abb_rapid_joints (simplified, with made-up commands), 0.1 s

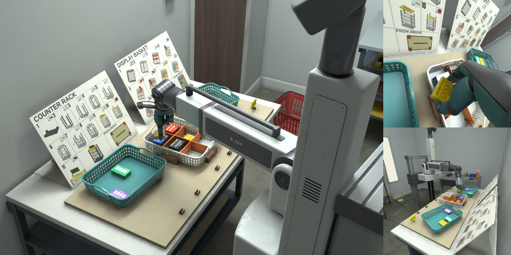R joints 6 88 101 -16 -69 41, 686 -97 127, -14 15 -98, 70 -68 -21, 30, tips 16 12 122, 16 81 123, 7 32 69, -8 29 64, -17 31 56. Torso joints 704. Base. Camera -341 934 1139, 53 -63 -56, -76 -65 1
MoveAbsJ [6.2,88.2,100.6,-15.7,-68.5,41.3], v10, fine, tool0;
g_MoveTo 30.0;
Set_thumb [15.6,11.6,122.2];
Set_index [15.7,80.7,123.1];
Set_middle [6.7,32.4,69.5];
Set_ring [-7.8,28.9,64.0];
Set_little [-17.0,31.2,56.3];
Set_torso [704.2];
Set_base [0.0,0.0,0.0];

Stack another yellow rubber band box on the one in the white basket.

MoveAbsJ [11.0,88.4,119.4,-16.2,-73.3,48.2], v800, fine, tool0;
g_MoveTo 15.0;
Set_thumb [16.1,29.2,119.9];
Set_index [16.9,63.1,122.0];
Set_middle [6.7,32.5,69.4];
Set_ring [-8.0,29.1,62.6];
Set_little [-16.6,31.2,57.1];
